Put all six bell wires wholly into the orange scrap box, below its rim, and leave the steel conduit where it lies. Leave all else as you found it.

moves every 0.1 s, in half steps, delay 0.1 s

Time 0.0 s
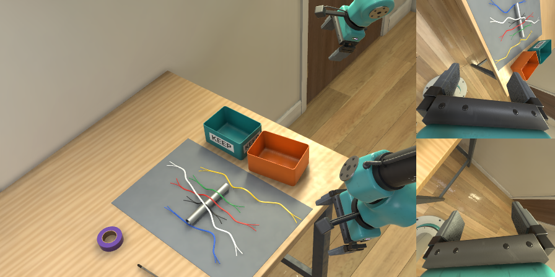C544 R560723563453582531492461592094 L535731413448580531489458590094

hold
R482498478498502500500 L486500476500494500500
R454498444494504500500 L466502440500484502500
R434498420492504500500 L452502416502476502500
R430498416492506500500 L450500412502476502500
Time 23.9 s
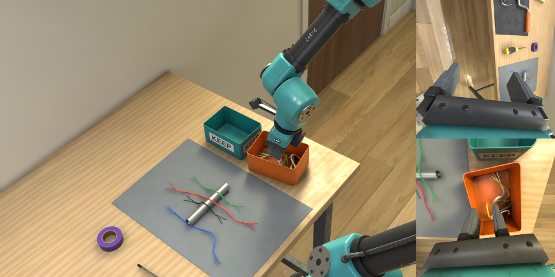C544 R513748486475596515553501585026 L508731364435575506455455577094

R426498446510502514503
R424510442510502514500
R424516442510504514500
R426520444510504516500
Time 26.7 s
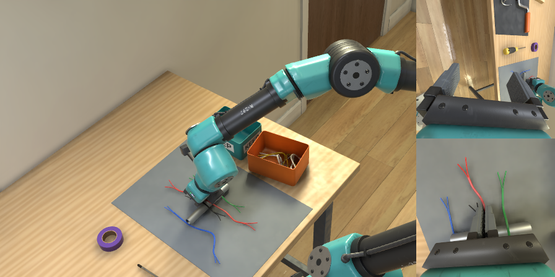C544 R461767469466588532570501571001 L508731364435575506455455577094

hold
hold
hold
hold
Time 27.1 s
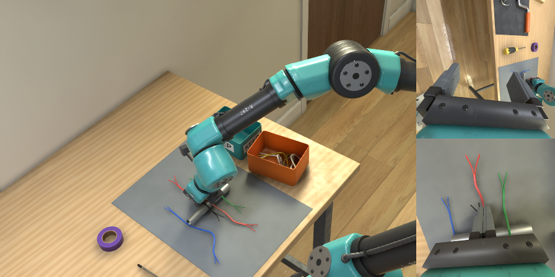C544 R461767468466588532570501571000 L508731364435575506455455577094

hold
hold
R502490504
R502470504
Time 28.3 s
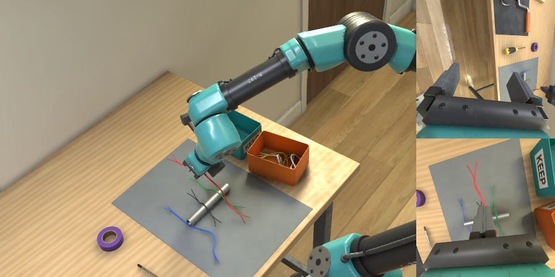C544 R464740471465586537572500570000 L508731364435575506455455577094

R530424514506504504500
R536426518506506506500
R540428520506506506500
R540436518506504504500
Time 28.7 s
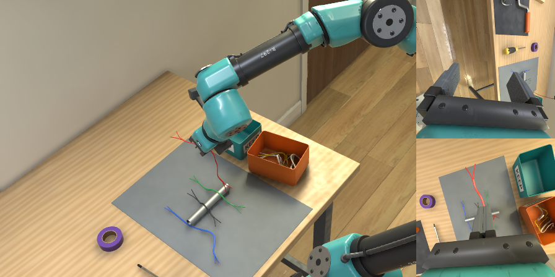C544 R471723474462583541574500567000 L508731364435575506455455577094

R526460512
R508486506502502500500
hold
hold
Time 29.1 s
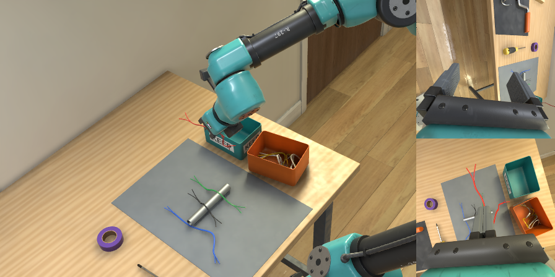C544 R476714477462581544576500565000 L508731364435575506455455577094

hold
hold
hold
hold
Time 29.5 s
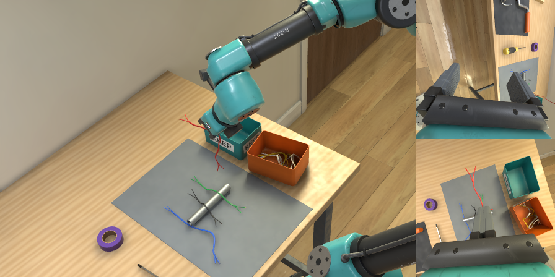C544 R476714477462581545576500565000 L508731364435575506455455577094

hold
hold
hold
hold
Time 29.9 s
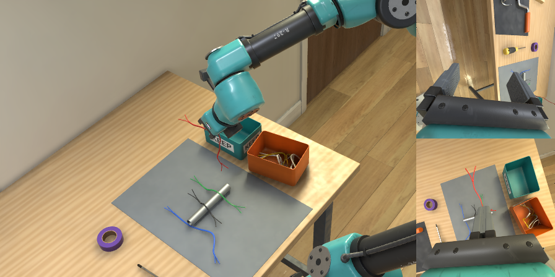C544 R476714477462581545576500565000 L508731364435575506455455577094

hold
hold
hold
hold
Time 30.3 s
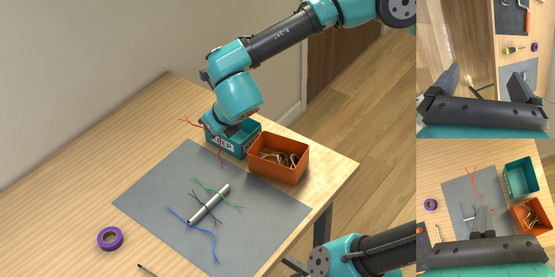C544 R476714477462581545576500565000 L508731364435575506455455577094

R542494508504514502500
R584486514508526504500
R602482516510530504500
R602484518510532502500
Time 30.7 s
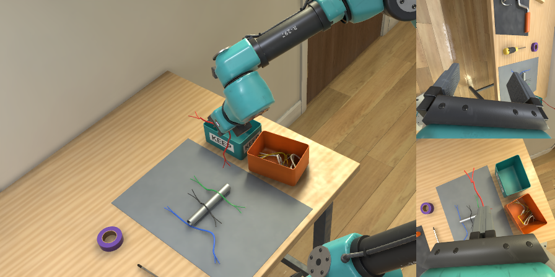C544 R485713479465579550582500558000 L508731364435575506455455577094

R600484518510534502500
R600488516510532502500
R592504512510528502500
R578526510508522502500
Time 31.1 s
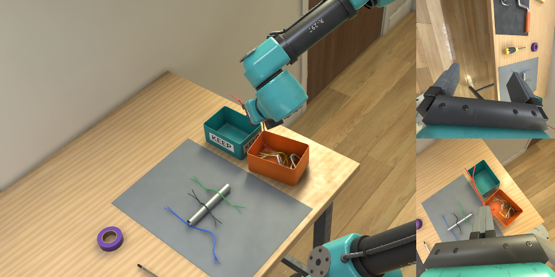C544 R507710483476574563593499537000 L508731364435575506455455577094

R558550504
R538564500500504498500
R526568500496502498500
R518560500490500496500
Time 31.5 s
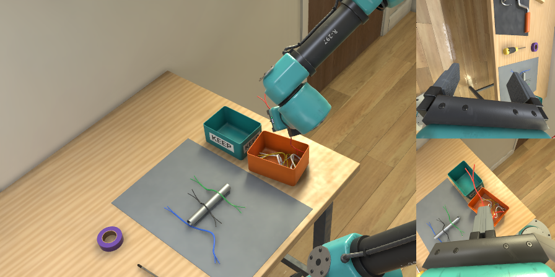C544 R520720484482572567596498528000 L508731364435575506455455577094

R510544498480498494500
R504530496470498490500
R502522496466498490500
R500522496464496490500
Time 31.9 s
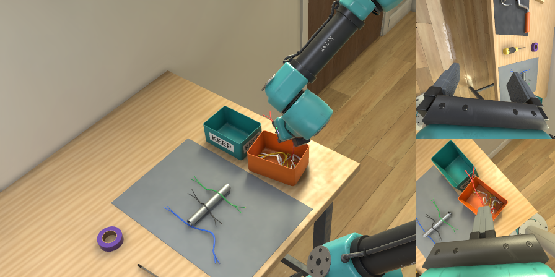C544 R522730484485581557596498529000 L508731364435575506455455577094

R500522496464496490500
R500520496464496488500
R500520496464496488500
R498520496464498490500
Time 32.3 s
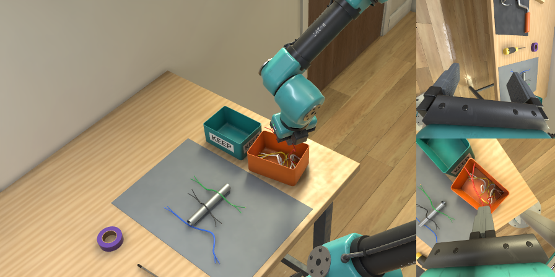C544 R522735483491594533595497532000 L508731364435575506455455577094

R498520496464498490500
R500522498466496492500
R498538502482494496500
R496554508498492500500
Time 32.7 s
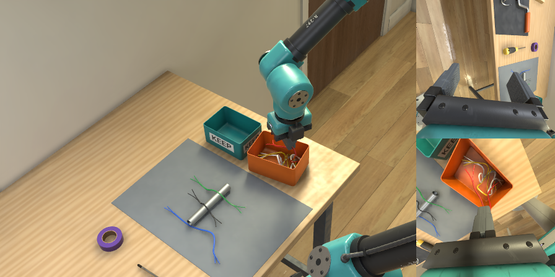C544 R522739482498600508594499535000 L508731364435575506455455577094

R498562512506490504500
R500558518510492506500
R502554522510492504500
R504552524510492504500
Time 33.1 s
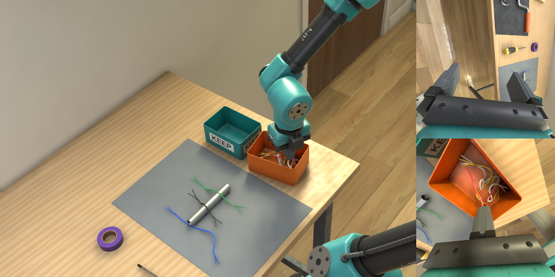C544 R521751484496599510591500540000 L508731364435575506455455577094

R504552526510492506500
R504544522510494506500
R502528514
hold
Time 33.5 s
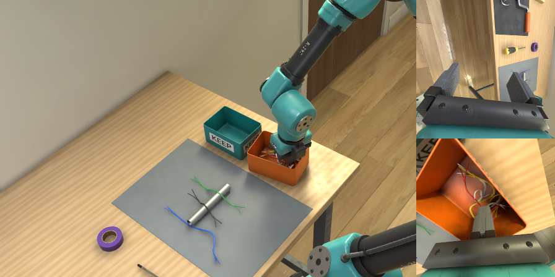C544 R522762490492598517589500545000 L508731364435575506455455577094

R500500502
hold
hold
R500500500500498500526
